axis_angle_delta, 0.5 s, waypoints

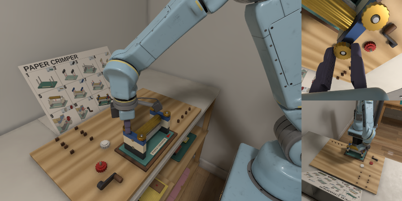R 489 206 935, 0 0 -100, -77 63 0, 25. Camera 207 479 1277, 50 -69 -52, -81 -59 2

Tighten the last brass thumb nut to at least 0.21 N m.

position: 1.3 0.4 -0.1; rotation: 0.00 0.00 -1.00 66.7; gripper: 0.0
